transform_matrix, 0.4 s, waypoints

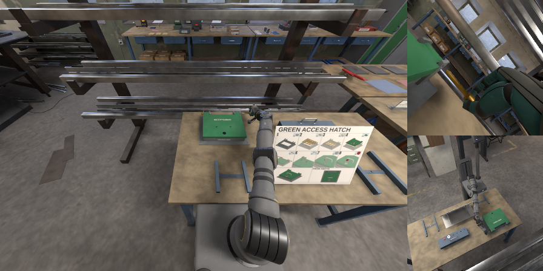R 781 -178 52, 51 -2 -86, 86 9 50, 4, tips 14 29 104, 14 52 105, 6 38 53. Base. Head 0 49. Camera 19 158 679, 66 0 -75, 0 -100 0
matrix: -0.072 0.859 0.507 0.781 0.995 0.094 -0.017 -0.178 -0.063 0.504 -0.862 0.052; gripper: 0.004; thumb: 0.014 0.029 0.104; index: 0.014 0.052 0.105; middle: 0.006 0.038 0.053
base: 0.000 0.000 0.000
head: 0.000 0.851

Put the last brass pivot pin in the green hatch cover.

matrix: 0.041 0.864 0.502 0.780 0.993 0.021 -0.117 -0.174 -0.112 0.503 -0.857 0.052; gripper: 0.000; thumb: 0.015 0.040 0.101; index: 0.015 0.041 0.102; middle: 0.006 0.037 0.054
head: -0.002 0.850
